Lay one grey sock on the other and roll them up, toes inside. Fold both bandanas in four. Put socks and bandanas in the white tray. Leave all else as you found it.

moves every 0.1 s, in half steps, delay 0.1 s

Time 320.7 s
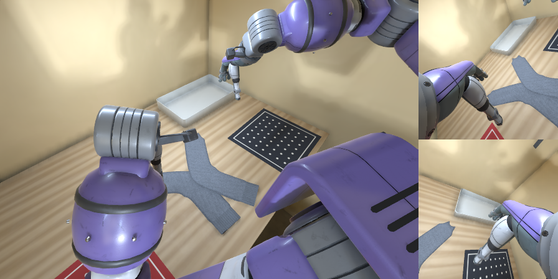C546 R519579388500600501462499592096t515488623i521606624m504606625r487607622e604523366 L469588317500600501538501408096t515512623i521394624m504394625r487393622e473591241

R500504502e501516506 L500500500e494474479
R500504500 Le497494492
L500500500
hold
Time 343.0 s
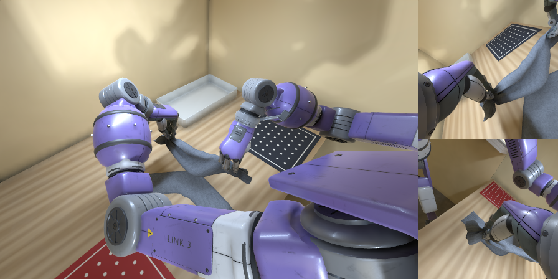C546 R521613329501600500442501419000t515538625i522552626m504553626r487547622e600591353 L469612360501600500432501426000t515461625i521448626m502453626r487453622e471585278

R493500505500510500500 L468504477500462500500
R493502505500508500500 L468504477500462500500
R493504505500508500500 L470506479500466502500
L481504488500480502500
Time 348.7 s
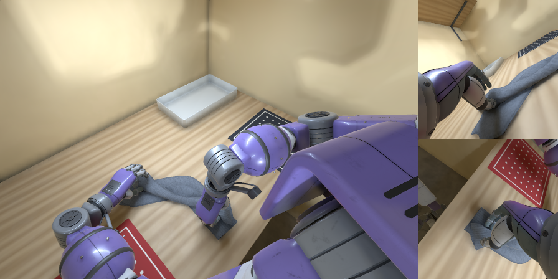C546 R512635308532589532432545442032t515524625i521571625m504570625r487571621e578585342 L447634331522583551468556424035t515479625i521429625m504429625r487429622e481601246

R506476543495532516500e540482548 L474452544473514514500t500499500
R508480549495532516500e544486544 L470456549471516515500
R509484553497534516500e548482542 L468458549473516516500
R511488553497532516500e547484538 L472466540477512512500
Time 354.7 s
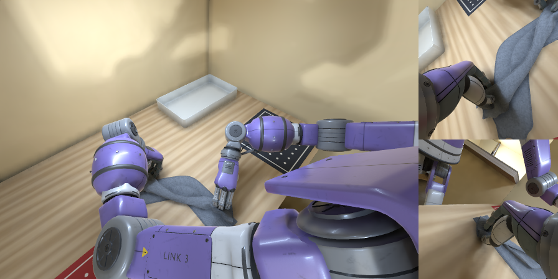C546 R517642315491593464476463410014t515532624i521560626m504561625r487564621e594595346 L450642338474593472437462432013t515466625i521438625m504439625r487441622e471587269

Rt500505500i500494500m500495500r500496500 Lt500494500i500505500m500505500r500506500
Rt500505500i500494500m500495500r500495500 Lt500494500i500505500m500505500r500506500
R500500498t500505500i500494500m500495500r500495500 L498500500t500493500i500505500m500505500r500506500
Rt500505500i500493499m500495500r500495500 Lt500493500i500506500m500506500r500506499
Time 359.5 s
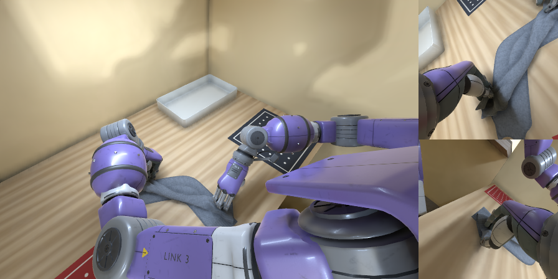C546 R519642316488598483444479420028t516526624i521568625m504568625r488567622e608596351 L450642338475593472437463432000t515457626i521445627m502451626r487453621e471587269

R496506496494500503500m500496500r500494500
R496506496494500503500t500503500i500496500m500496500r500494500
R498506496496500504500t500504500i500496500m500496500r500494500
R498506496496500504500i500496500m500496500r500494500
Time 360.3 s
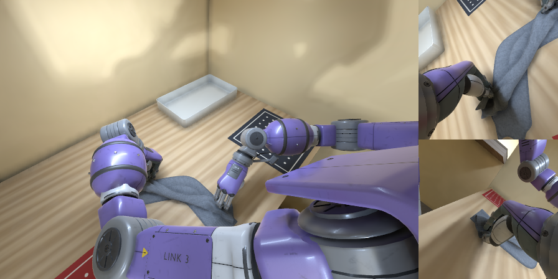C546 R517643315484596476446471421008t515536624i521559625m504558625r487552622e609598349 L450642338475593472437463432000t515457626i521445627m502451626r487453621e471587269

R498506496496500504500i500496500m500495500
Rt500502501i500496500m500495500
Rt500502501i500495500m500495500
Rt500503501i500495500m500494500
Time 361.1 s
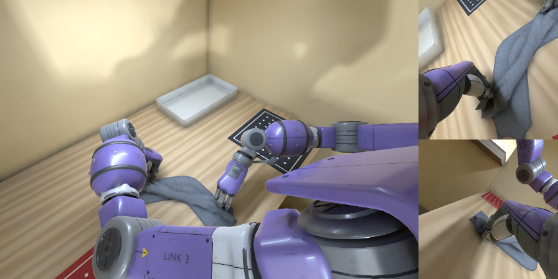C546 R517642314482595474446469422000t516539625i522553626m504550627r487547621e609599349 L450642338475593472437463432000t515457626i521445627m502451626r487453621e471587269

R500494496504500496500t504539479i497476488m501486492 L498490496504498498500
R497468490511498493500 L495466492513496491500
R493446485515496491500m502490494 L493448487517494485500
R493438485517494489500i496475488 L493440485520492484500
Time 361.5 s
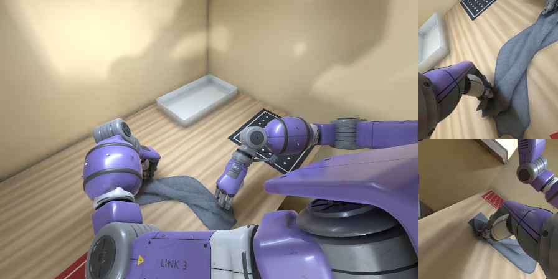C546 R517637313486597481446476419000t517542625i522553626m505547625r487547621e606595351 L449636336481596479437472428000t515457626i521444627m502451626r487453621e469586264

R497432490519494488500 L495434490522492484500
R498424496519494488500 L496426496522492484500
R498418502517494487500 L500420500520492484500
R501418508517494487500e462432525 L502420504520492484500
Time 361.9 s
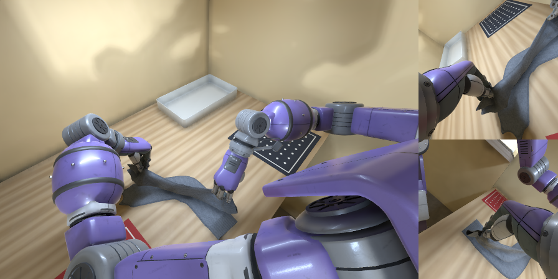C546 R516621312496600494449493415000t516543624i522553627m503547625r487547621e598583357 L449620336493600494440491421000t515457626i521444627m502451626r487453621e466582257

R504426518517494489500e470432523 L507428517520492484500e493486489
R509444533515494491500 L513444529517492485500
R514462545511496491500 L521464538515494489500
R517476554511498493500 L526478544511496491500
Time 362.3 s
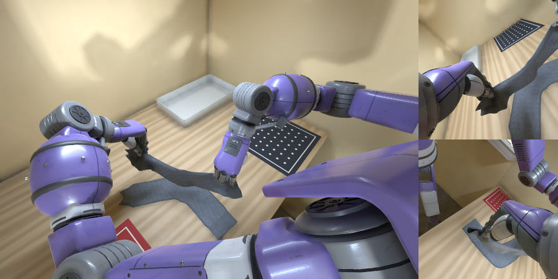C546 R519608319503600506452506413000t515543624i522553627m503547625r487547621e594571361 L452607342504600507444508418000t515457626i521444627m502451626r487453621e466581257

R517484554508498495500 L526482546511496491500
R516486552508498495500 L524486544511496493500
R511488537507498495500 L517490532507498495500
R507494517
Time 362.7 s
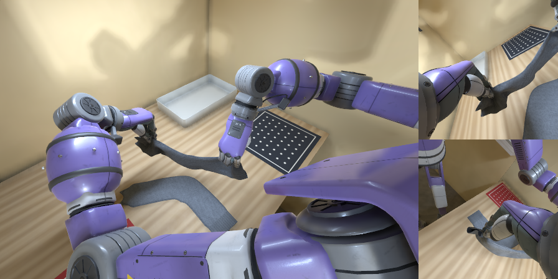C546 R522604330507599512454513412000t515543624i522553627m503547625r487547621e597567364 L457604351509599514447517417000t515457626i521444627m502451626r487453621e467583263

R502500504
hold
hold
hold
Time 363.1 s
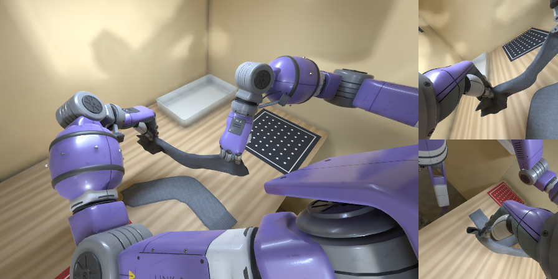C546 R522604330507599512454514412000t515543624i522553626m503547625r487547621e597567364 L458604351509599514447517417000t515457626i521444627m502451626r487453621e467583263

hold
hold
hold
hold
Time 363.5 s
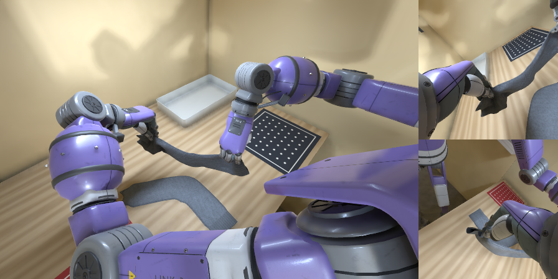C546 R522604330507599512454514412000t515543624i522553626m503547625r487547621e597567364 L458604351509599514447517417000t515457626i521444627m502451626r487453621e467583263

hold
hold
hold
hold
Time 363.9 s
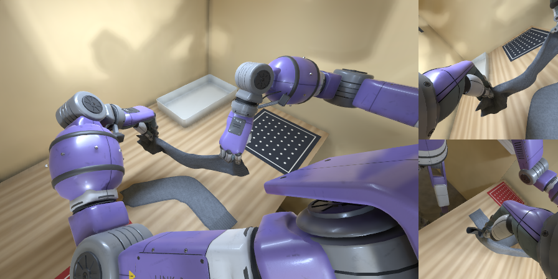C546 R522604330507599512454514412000t515543624i522553626m502547625r487547621e597567364 L458604351509599514447517417000t515457626i521444627m502451626r487453621e467583263

hold
hold
hold
hold
hold
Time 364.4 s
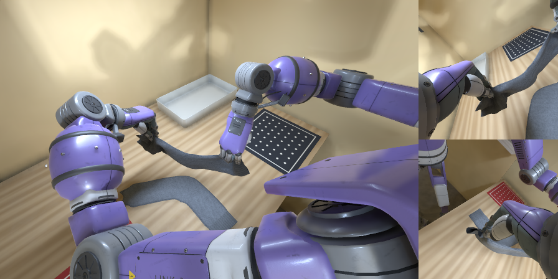C546 R522604330507599512454514412000t515543624i522553626m502547625r487547621e597567364 L458604351509599514447517417000t515457626i521444627m502451626r487453621e467583263

hold
hold
hold
hold
hold
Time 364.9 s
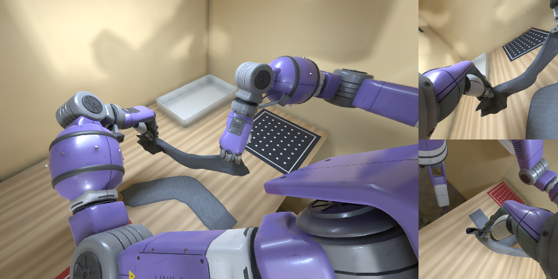C546 R522604330507599512454514412000t514543624i522553626m502547625r487547621e597567364 L458604351509599514447517417000t515457626i521444627m502451626r487453621e467583263

Rm503489494
hold
hold
hold
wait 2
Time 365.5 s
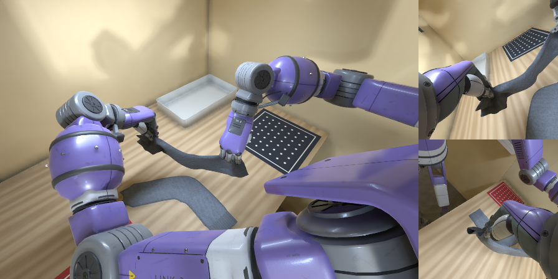C546 R522604330507599512454514412000t514543624i522552626m503548626r487547621e597567364 L458604351509599514447517417000t515457626i521444627m502451626r487453621e467583263

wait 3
R500516496504504498500 L496518496513496493500
R501534490508508497500 L491534489523492486500
R499538484510510495500 L488542481527490484500
R498536480510510495500 L486538477527490484500
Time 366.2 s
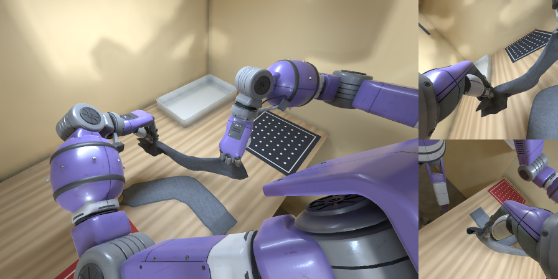C546 R522608330509598515451517414000t514543624i522552626m503548626r487547621e597568363 L457608350514596523450527418000t515457626i521444627m502451626r487453621e469587259

R493536469512506495500 L485538467527494484500
R488536459513502493500 L484540456525498486500
R484536452513500491500 L480540450525500486500
R482540450513500491500 L481542448523500486500
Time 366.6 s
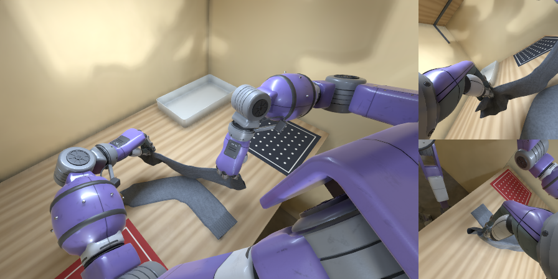C546 R521617322515596525449529419000t514544624i522552626m503548626r487547621e589570359 L454617343524586545459551425000t515457626i521444627m502451626r487453621e477597249

R484544454511500493500 L484548454521500488500
R486548457510500495500e460510470 L486552459519500490500
R485548461508500497500 L487550461515500491500
R485546461506500497500e471528465 L487546461511500493500
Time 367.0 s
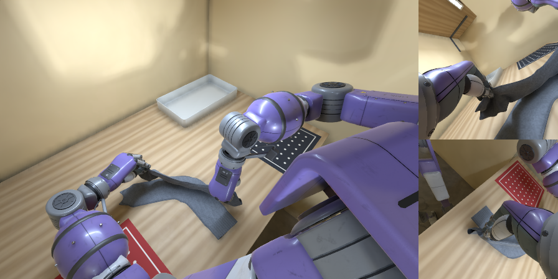C546 R517627312520592533450539422000t514544624i522552626m503548626r487547621e580573352 L450627333531575559464566434000t515457626i521444627m502451626r487453621e482602248

R487540461e479542462 L487542463506500497500
R487536461e485548461 L485536463
R487532463e489544461 L487532463
R487528465e489532465 L489528463
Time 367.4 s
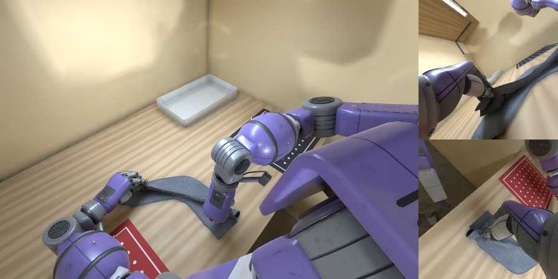C546 R515636304522591534451541423000t514544624i522552626m503548626r487547621e576582343 L447636324533571562466570437000t515457626i521444627m502451626r487453621e482602248

R489522467e489528467 L489522467
R491520469e493530467 L489520471
R494512481e496520478 L493512483
Rt505534481 Lt505459479
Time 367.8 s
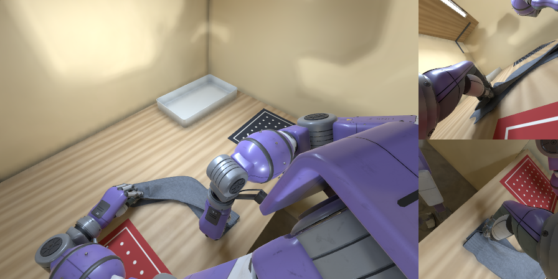C546 R512640297522591534451541423000t514544624i522552626m503548626r487547621e575587337 L445640318532571562466570437000t515457626i521444627m502451626r487453621e481601248

Rt504523488i498484493m502495496r500505501 Lt503471486i498518492m503505495r500495501
Rt502502497i499502499m501508498r500511501 L500500500t501496496i499501498m502492499r500489501
Rt500486500i499507498m500516499r500515501 Lt500515500i501490500m501486500r500486501
Rt500483501i498513499m500516500r500510499 Lt500517499i502489499m501486500r501491499
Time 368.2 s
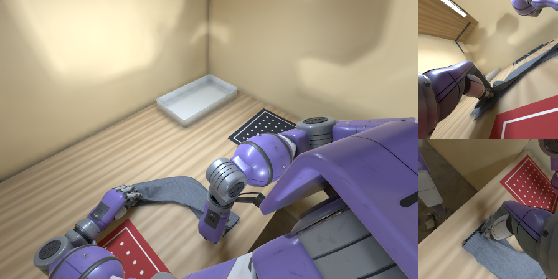C546 R512641297522591534451541423000t515544623i523555626m504553625r487555622e575587337 L445641317532572562466570437000t515457624i520442626m503445625r487445622e481601248

Rt500482502i498513499m501512501r500509499 Lt499516500i501492499r500491499
Rt500493501i499507501m501504501r500505500 Lt500506500i500498499m500497500
Rt500499500i499501500m500499500
Rt500502500i500498500m500498500 Li500501500
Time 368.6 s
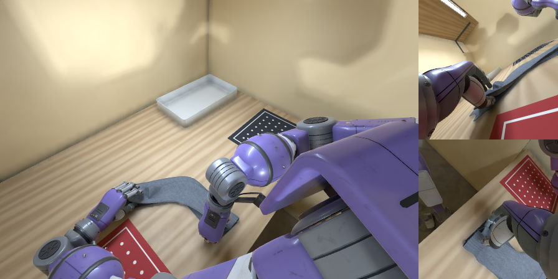C546 R512640297521591534451541423026t515526624i521567625m504567626r487565622e575587337 L445640317532572562466570437022t515471624i521434625m504434625r487435621e481601247

hold
R500498500t500498500i500503500m500503500r500504500 L500500500t500506500i500498500m500497500r500497500
R498490498t500497500m500504500 L500492496t500508500i500496500m500496500r500496500
R497482494t500497500 L499484492t499509500
R497480490 L497480492
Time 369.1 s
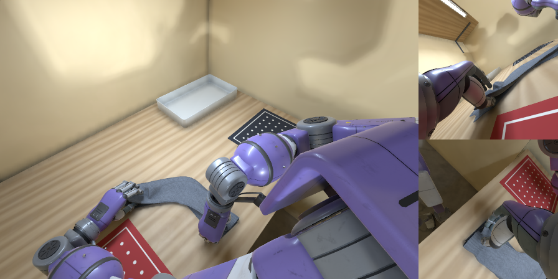C546 R512639296521591534451540423028t515525624i521568625m504569625r487569622e574587337 L445639317533572562466570437029t515476624i521432625m504431625r487431621e481601246

R499482492 L497482492t500500501
R498488496 L498488496t500497500
hold
hold
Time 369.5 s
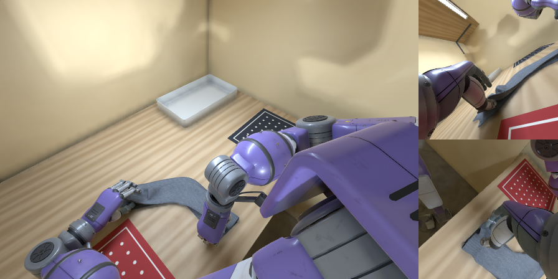C546 R512636295521591534451541423030t515524624i521569625m504569625r487570622e573586337 L445636315532572562466570437032t515477624i521430625m504431625r487430621e481600244

hold
R506486519500512504500 L500482502
R511474539499526508500 L503468506
R514474549497532510500 L516470527498500500500
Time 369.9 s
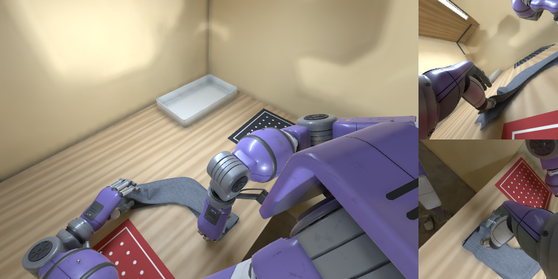C546 R513633299522592532443539428030t515524624i521569625m504569625r487570622e576586340 L445633316532572562466570437031t515476624i521430625m504431625r487430621e481600243

R514476551497534510500e542492546 L529480553498498500500
R512484547497536510500e540482546 L538488574496494502500
R510490541497536510500e541492536 L545490584496494502500
R511494539497536512500e542498530 L548490591496494502500
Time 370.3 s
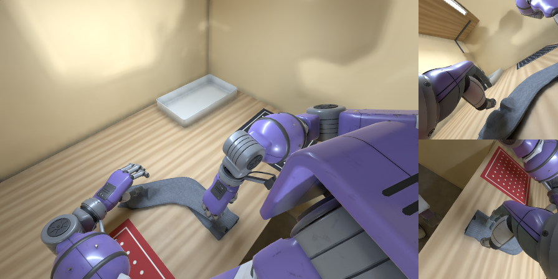C546 R515629309522595524423532445030t515524624i521569625m504569625r487570622e585584349 L452629331530574560467567434031t515476624i521430625m504431625r487430621e485604245

R513498539497536512500e542500528 L548492593496492502500
R513498539497534510500 L548492593490484503500
R511496537497534510500 L548496589486478505500
R511496537497534510500 L550494589482474504500
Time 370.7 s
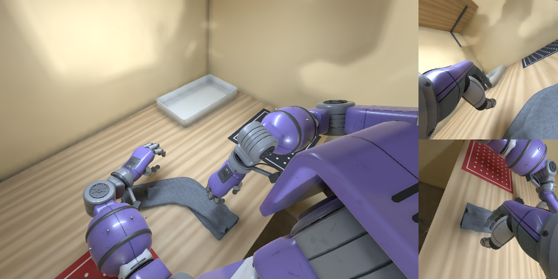C546 R517629317519597516409524467030t515524624i521569625m504569625r487570622e594585354 L462628351522579557473561426031t515476624i521430625m504431625r487430621e488607250

R511498539497536510500 L550494591479472506500
R511498539497534510500 L548494591481472506500
R511498539497534512500 L546496588481472506500
R513498537499536512500 L543494580484474505500
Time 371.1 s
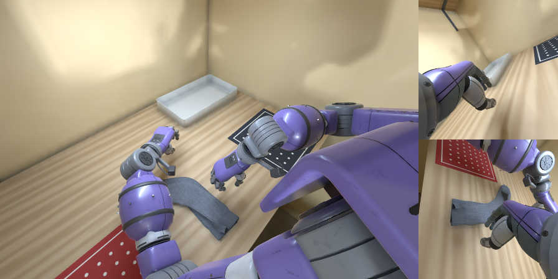C546 R520628325515599509401515493030t515524624i521569625m504569625r487570622e603588356 L473628370508588547488548413031t515476624i521430625m504431625r487430621e487607258

R513496537499534510500 L533494563488480505500
R511496537497534510500 L517498534494488503500
R511498537497534510500 L505500510
R511498535497534510500
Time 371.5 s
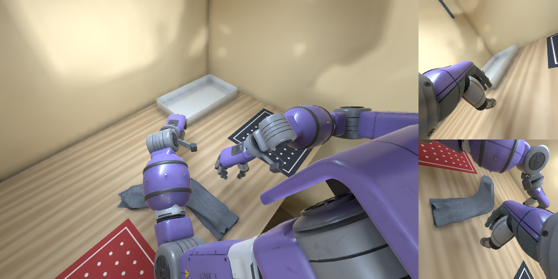C546 R522627333508600504402508519030t515524624i521569625m504569625r487570622e610592355 L477627379502591542496543410031t515476624i521430625m504431625r487430621e490609266

R511498537497536512500
R513498537499534510500
R511498535499532510500e522508498
R506498523499520506500
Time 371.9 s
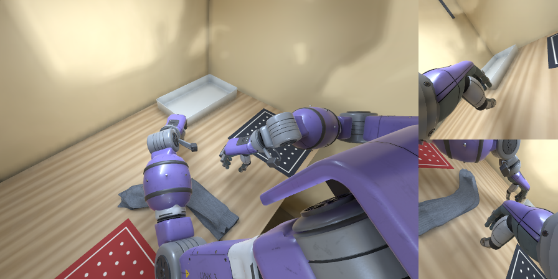C546 R524627341501600501410500544030t515524624i521569625m504569625r487570622e616594354 L477627379502590543496543410031t515476624i521430625m504431625r487430621e490609267

hold
R500500500500500500500
hold
B500500501
B499497508
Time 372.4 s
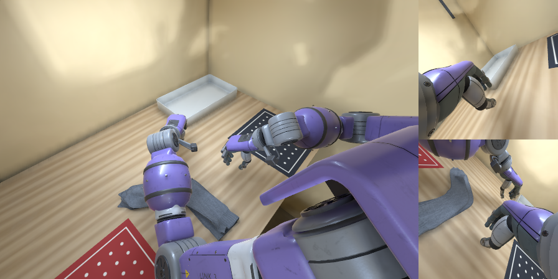C546 R524627342500600500411500546030t515524624i521569625m504569625r487570622e617594355 L477627379502590543496543410031t515476624i521430625m504431625r487430621e490609266

B497493520
B495487535
B494483548
B493479558
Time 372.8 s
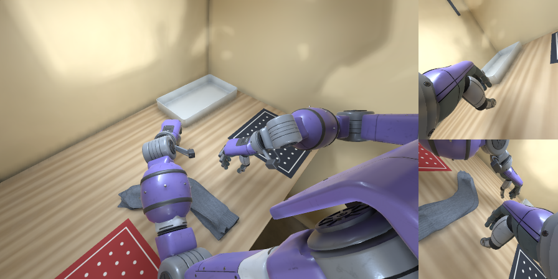C546 R522627336500600500407500537030t515524624i521569625m504569625r487570622e612594357 L471627368498590543505543410031t515476624i521430625m504431625r487430621e495609257

R500500500 B492476566
B492475569
B492475571
B492476569
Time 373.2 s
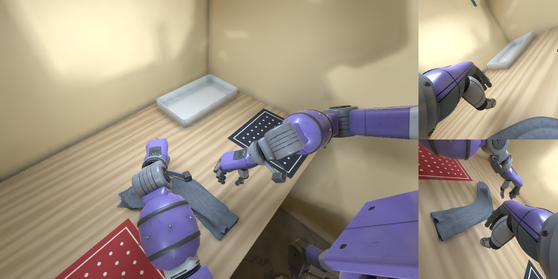C546 R519627322500600500401500517030t515524624i521569625m504569625r487570622e603594362 L463627343489590541523543413031t515476624i521430625m504431625r487430621e510609240

B492477566
B493479558
B494483547
B495488535
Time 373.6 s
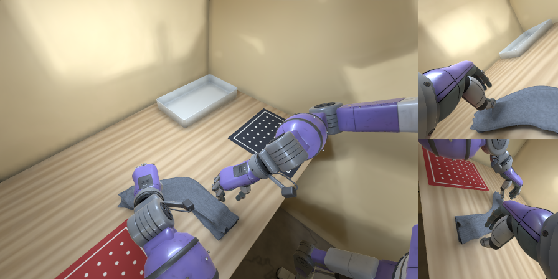C546 R519627310500600500400500499030t515524624i521569625m504569625r487570622e594594364 L460627320482590539539543418031t515476624i521430625m504431625r487430621e524609227

B497493521
L498502498
hold
hold
